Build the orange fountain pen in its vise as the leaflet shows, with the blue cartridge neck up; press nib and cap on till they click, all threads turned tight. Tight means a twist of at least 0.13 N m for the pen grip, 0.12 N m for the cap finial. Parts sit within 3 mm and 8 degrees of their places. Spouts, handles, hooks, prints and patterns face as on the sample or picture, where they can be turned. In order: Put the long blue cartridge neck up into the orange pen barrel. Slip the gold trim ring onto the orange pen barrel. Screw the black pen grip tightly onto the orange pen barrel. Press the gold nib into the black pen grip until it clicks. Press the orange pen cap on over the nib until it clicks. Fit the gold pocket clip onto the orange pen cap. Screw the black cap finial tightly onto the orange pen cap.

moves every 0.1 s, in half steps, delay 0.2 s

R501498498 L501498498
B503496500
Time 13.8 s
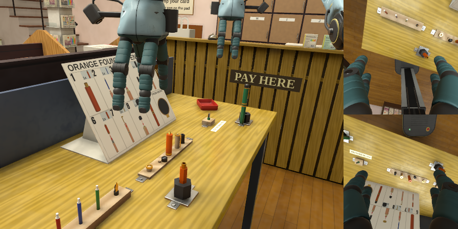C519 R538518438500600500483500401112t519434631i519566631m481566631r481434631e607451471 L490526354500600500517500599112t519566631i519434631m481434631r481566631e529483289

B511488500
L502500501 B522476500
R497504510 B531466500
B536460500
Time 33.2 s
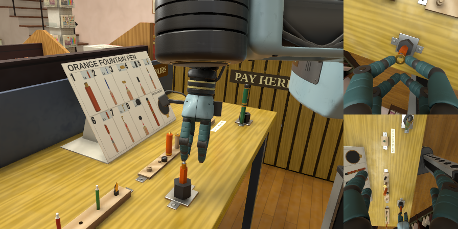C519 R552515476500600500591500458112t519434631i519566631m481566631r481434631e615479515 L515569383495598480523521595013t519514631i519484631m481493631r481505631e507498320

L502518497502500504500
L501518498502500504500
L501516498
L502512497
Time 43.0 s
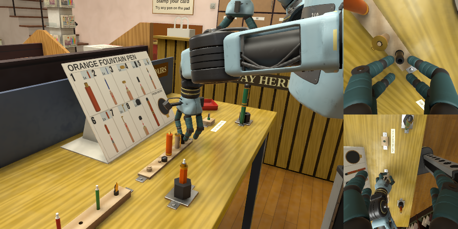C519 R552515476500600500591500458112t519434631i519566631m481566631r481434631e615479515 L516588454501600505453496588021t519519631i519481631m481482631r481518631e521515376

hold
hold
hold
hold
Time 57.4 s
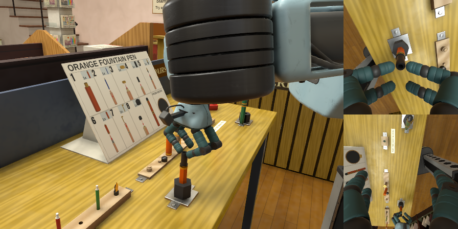C519 R552515476500600500591500458112t519434631i519566631m481566631r481434631e615479515 L512572387500600501417499556016t519516609i519483608m481483608r481516608e510504311

L477500497498352499500
L481500492498352499500
L482500488500352500500e503504493
L485500483500352500500
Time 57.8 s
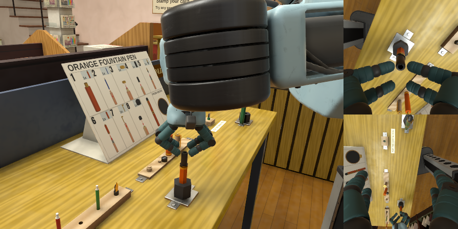C519 R552515475500600500591500458112t519434631i519566631m481566631r481434631e615479515 L508572387500600500403500475017t519517609i519484609m481483609r481517609e511507311

L488500480500352500500
L492498481500378500500
L496498486500424500500
L499500492500464500500
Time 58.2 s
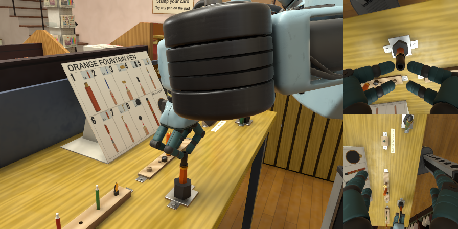C519 R552515475500600500591500458112t519434631i519566631m481566631r481434631e615479515 L505572385500600500454500411017t519517609i519484609m481483609r481517609e512508309

hold
L501500498
hold
Lt500495500i500505500m500505500r500495500
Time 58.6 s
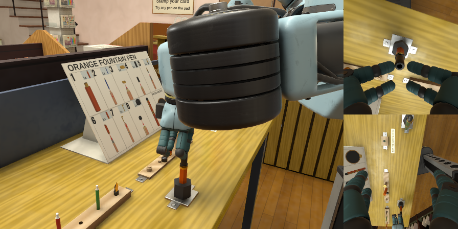C519 R552515475500600500591500458112t519434631i519566631m481566631r481434631e615479515 L505572384500600500477500403017t519517609i519484609m481483609r481517609e512508308

hold
Lt500495500i500505500m500505500
Lt500500499i500499500m500505500r500495500
Lt500501500m500505500r500495501
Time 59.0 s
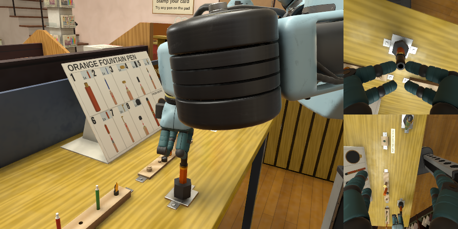C519 R552515475500600500591500458112t519434631i519566631m481566631r481434631e615479515 L505572384500600500477500403010t519513609i519486609m481487609r481513609e512508308

Lm500505500
Lm500505500r500495500
Lt500499499i500501499m500500499r500499499
Lt500497498i500505497m500503497r500497497
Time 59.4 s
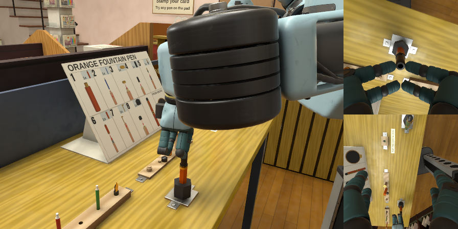C519 R552515475500600500591500458112t519434631i519566631m481566631r481434631e615479515 L505572384500600500477500403012t519514609i519485609m481493609r481507610e512508308

Lt500495496i500508495m500506494r500494494
L503498500500508500500t500494496i500510494m500508494r500492494
L505498507500548500500i500508495
L508500512500592500500t500495497r500493495
L510500516500626500500i500507496m500507495
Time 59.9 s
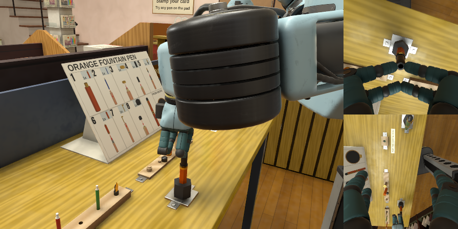C519 R552515475500600500591500458112t519434631i519566631m481566631r481434631e615479515 L505572384500600500476500403007t519512608i519488607m481495607r481506607e512508308

L516502515500640500500t500498500i500503499m500504498r500496498e492490517
L518502512500646500500t500500501i500501500m500502499r500498499e492486517
L521502509503646500500
L523502506503646500500
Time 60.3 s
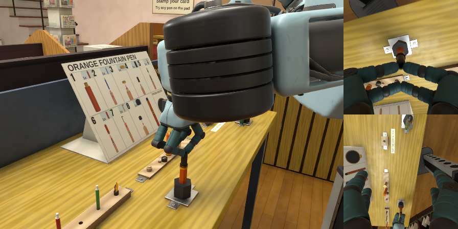C519 R552515476500600500591500458112t519434631i519566631m481566631r481434631e615479515 L507572387500600500419500441005t519511607i519489607m481495607r481506608e510507311

L526502500501646498500
L525502494500648500500
L523502490500648500500
L521502486502648501500e503486490
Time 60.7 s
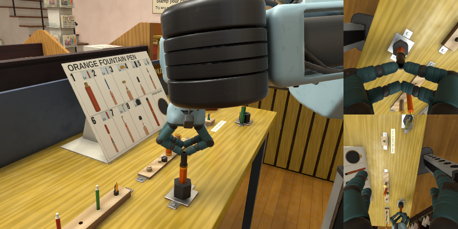C519 R552515475500600500591500458112t519434631i519566631m481566631r481434631e615479515 L510572388501600500402501521006t519511608i519489607m481494608r481506608e510505312

L519502482503646500500e505486484
L515502478501646498500e505482484
L510502475500646500500t500499500i500502500
L504502475500648500500
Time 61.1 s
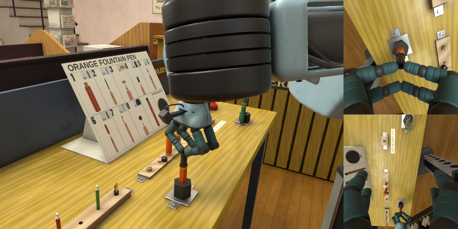C519 R552515475500600500591500458112t519434631i519566631m481566631r481434631e615479515 L513572386500600500450500587006t519511608i519489607m481494608r481506608e511503310

L502502476500648500500t500498500
L496502476500648500500
L492502478500646500500
L488502480500646500500
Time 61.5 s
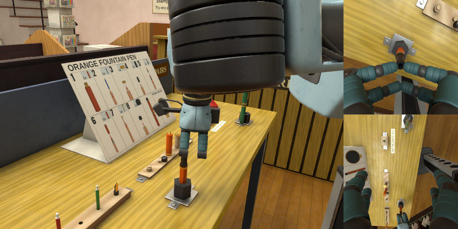C519 R552515475500600500591500458112t519434631i519566631m481566631r481434631e615479515 L514572382500600500531500595006t519511608i519488608m481494608r481506608e512501307

L485502483498646499500e504488488
L481502485498648499500e504484495
L479502491498648499500
L478504495500648500500
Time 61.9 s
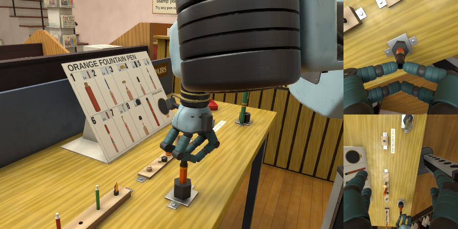C519 R552515475500600500591500458112t519434631i519566631m481566631r481434631e615479515 L512572379500600500591500541006t519510608i519488608m481494608r481506608e513499305

L479504501500646500500
L479502507500646500500
L481502511500646500500
L484502513500646500500e491492521
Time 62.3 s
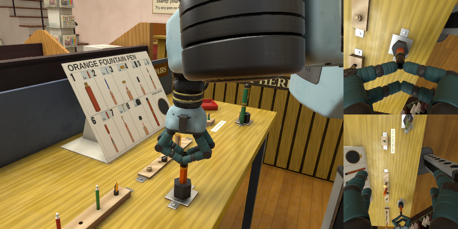C519 R552515475500600500591500458112t519434631i519566631m481566631r481434631e615479515 L508572379500600500591500459006t519511608i519488608m481494608r481506608e513498305

L489504517500640500500e490494522
L493504512500602500500e492492517
L498502506
hold
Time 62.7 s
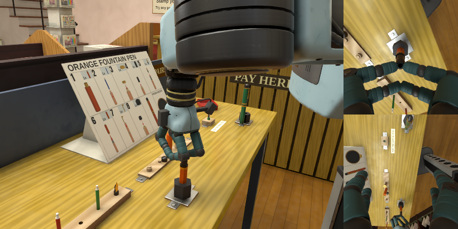C519 R552515475500600500591500458112t519434631i519566631m481566631r481434631e615479515 L505572381500600500533500406006t519511608i519488608m481494608r481506608e512497308

hold
hold
hold
Lt500500499i500501499m500501499r500499499
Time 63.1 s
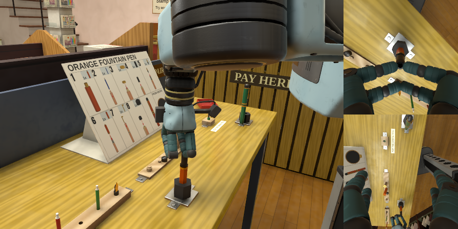C519 R552515475500600500591500458112t519434631i519566631m481566631r481434631e615479515 L505572382501600500518500402006t519511608i519488608m481494608r481506608e511496309

L501502498500494500500t500499500i500499500m500499500r500499500
L501502496500490500500t500502500i500498500m500498500r500502500
L502502494500478500500t500504500i500496500m500496500r500504500
L506502489499442502500t500507500i500494500m500492500r500509500
L510502485499402502500t500507501i500493501m500492501
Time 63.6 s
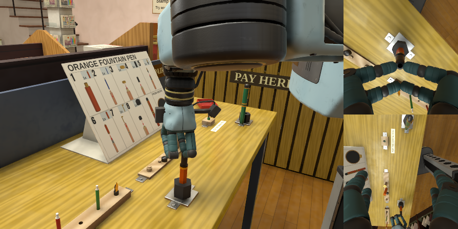C519 R552515475500600500591500458112t519434631i519566631m481566631r481434631e615479515 L505572382501600500522500403010t519512608i519486608m481492608r481508608e511497308

L514500483500372500500t500502501i500497501
L518500481500360500500i500501501
L520498485500356500500r500502501e508504483
L522498489500354500500m500499500e506502489
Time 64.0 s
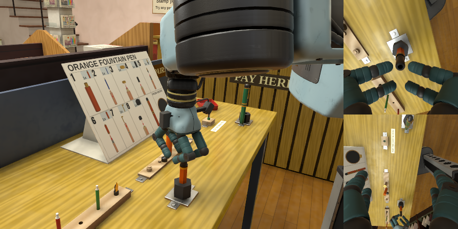C519 R552515475500600500591500458112t519434631i519566631m481566631r481434631e615479515 L507573380501600500575499434019t519517609i519481609m481485609r481515608e513498306

L524498496500354500500
L526500500500354500500
L525500504500354500500
L522500508500354500500
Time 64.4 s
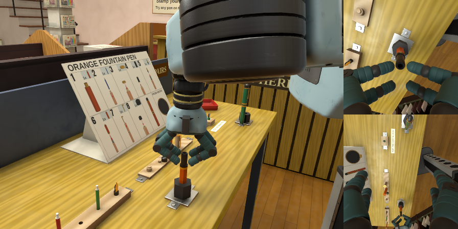C519 R552515475500600500591500458112t519434631i519566631m481566631r481434631e615479515 L510572378500600500600500500017t519516609i519483609m481484609r481516609e513498304

L520500513500354500500e493508515
L515498517500354500500
L512498520500354500500
L509498520500354500500
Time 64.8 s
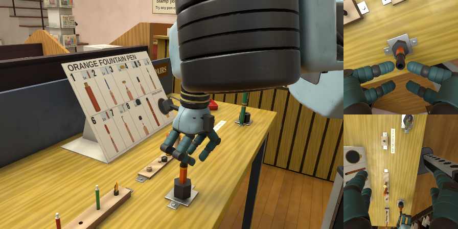C519 R552515475500600500591500458112t519434631i519566631m481566631r481434631e615479515 L513572380500600500567500574017t519516609i519483609m481484609r481517609e513500305

L504500521500354500500
L499500520500354500500e491508521
L495500519500354500500
L491500518500354500500
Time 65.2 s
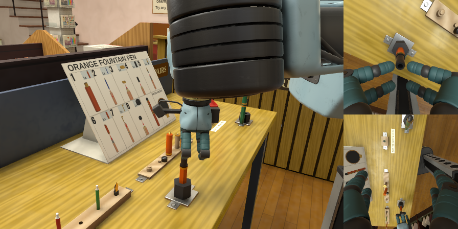C519 R552515475500600500591500458112t519434631i519566631m481566631r481434631e615479515 L514572384500600500480500598017t519516609i519483609m481484609r481517609e511503309

L486498517500354500500
L483498512500354500500
L479500507500354500500
L480500502500354500500e499506504
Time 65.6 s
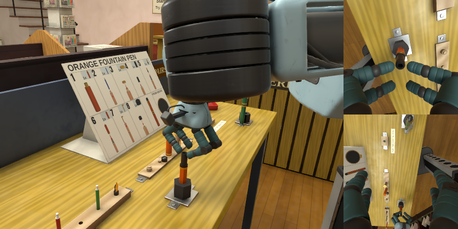C519 R552515476500600500591500458112t519434631i519566631m481566631r481434631e615479515 L512572387500600500414500551017t519516609i519483609m481484609r481517609e510505312

L480500497500354500500
L479500494500354500500
L480500489500354500500
L484500485500354500500
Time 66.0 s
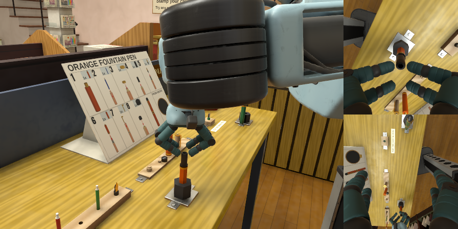C519 R552515476500600500591500458112t519434631i519566631m481566631r481434631e615479515 L509572388500600500402500481017t519516609i519483609m481484609r481517609e510506312

L488498480500354500500
L489498478500362500500
L495500483500400500500
L498500490
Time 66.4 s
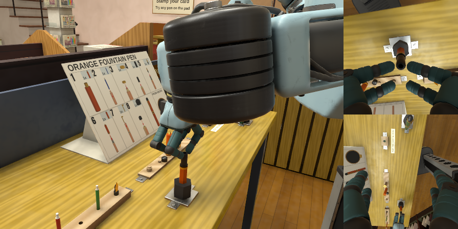C519 R552515475500600500591500458112t519434631i519566631m481566631r481434631e615479515 L505572385500600500457500410017t519516609i519483609m481484609r481517609e512508309

L501500496
hold
hold
L502500497500500500500
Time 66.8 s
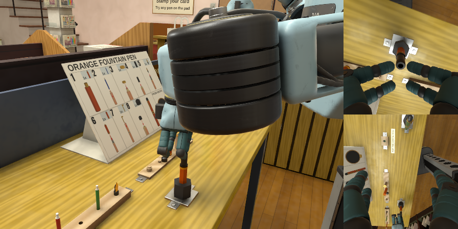C519 R552515476500600500591500458112t519434631i519566631m481566631r481434631e615479515 L505572384500600500480500402017t519516609i519483609m481484609r481517609e512509308

Lt500495500i500505500m500505500r500495500
hold
L503498500t500495500i500505500r500495500
Lt500501500i500499500m500505500r500495500
Lt500501500i500499500m500505500r500495500
L501500498r500495500
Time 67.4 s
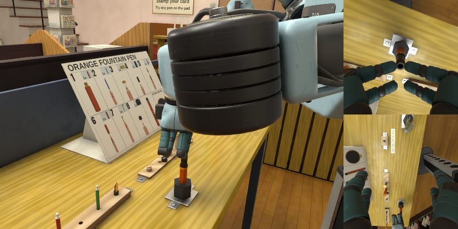C519 R552515475500600500591500458112t519434631i519566631m481566631r481434631e615479515 L505572384500600500480500402010t519512609i519486610m481488609r481512609e512509308

Lm500505500r500495500
Lt500498499i500503498m500501499r500498498
Lt500496497i500507496m500504496r500496496
Lt500494496i500510494m500507494r500493494
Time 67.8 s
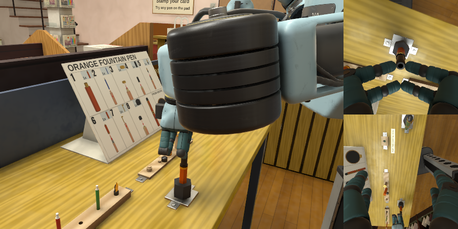C519 R552515475500600500591500458112t519434631i519566631m481566631r481434631e615479515 L505572384500600500480500402012t519513609i519486609m481493609r481507610e512509308

L503500502500524500500t500494496i500509494m500508494r500492494e496490505
L505500509500570500500i500508495
L509500515500610500500
L513500516500636500500t500496498i500506497m500506496r500494496
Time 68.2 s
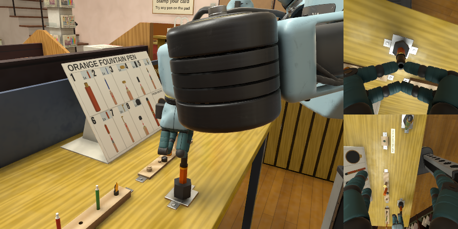C519 R552515475500600500591500458112t519434631i519566631m481566631r481434631e615479515 L505572385501600500467500406005t519511607i519489607m481494607r481505608e512508309

L517502514500644500500t500499501i500502500m500503499r500497499
L521502512502648501500i500501500m500502499r500498499
L523502506502648501500e495488509
L526502503502648501500
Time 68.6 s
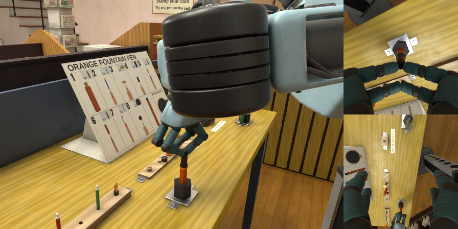C519 R552515476500600500591500458112t519434631i519566631m481566631r481434631e615479515 L507572387501600499415500447005t519511608i519489608m481494608r481506608e511507311

L525502497500648500500
L525502492500648500500
L523502488500648500500
L521502483501648498500
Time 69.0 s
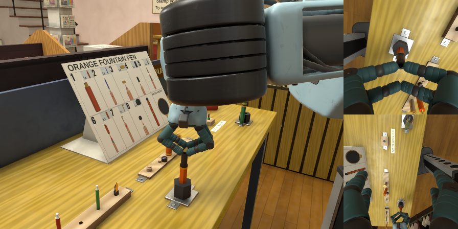C519 R552515476500600500591500458112t519434631i519566631m481566631r481434631e615479515 L511572388500600499407500538006t519511608i519489608m481494608r481506608e510505312

L518502481501648498500e505486484
L513502477501648498500e507484482
L507502475500648500500e507482485
L503502474500648500500
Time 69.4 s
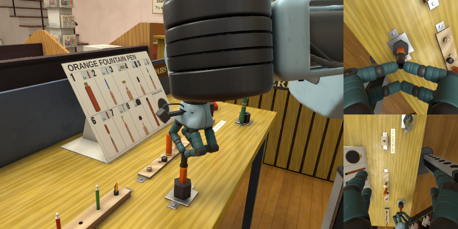C519 R552515475500600500591500458112t519434631i519566631m481566631r481434631e615479515 L514572385500600500467500594006t519511608i519489608m481494608r481506608e511503310

L497502475500648500500
L493502477500648500500
L489502478498648499500
L485502480498648499500
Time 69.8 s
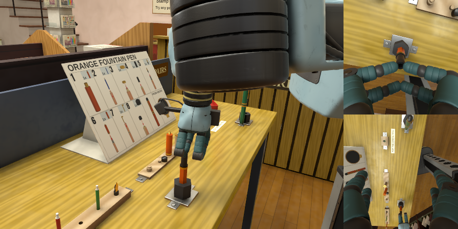C519 R552515475500600500591500458112t519434631i519566631m481566631r481434631e615479515 L514572382499600500538501592006t519511608i519488608m481494608r481506608e512501307

L481502485498648499500e506486489
L480502489500648500500e503484493
L478502495500648500500
L477502500500648500500
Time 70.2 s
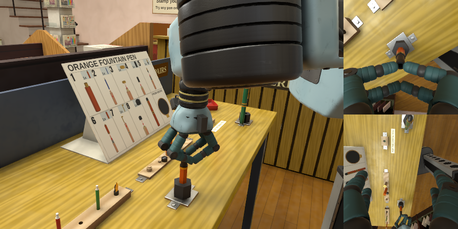C519 R552515475500600500591500458112t519434631i519566631m481566631r481434631e615479515 L511572379500600500594501533006t519511608i519489608m481494608r481506608e513500305

L478502505500648500500
L480502509500648500500
L483502512500648500500t500498499
L486502517500648500500i500502500e490492522
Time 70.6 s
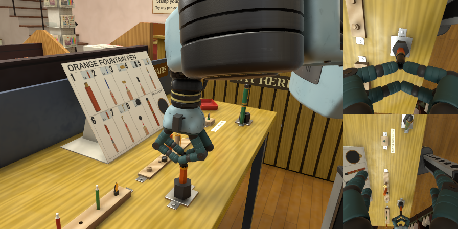C519 R552515475500600500591500458112t519434631i519566631m481566631r481434631e615479515 L507572379500600500582500443006t519511608i519488608m481494608r481506608e513498305

L492502517500624500500
L497502510499578502500t500499499
hold
L500502500499512502500
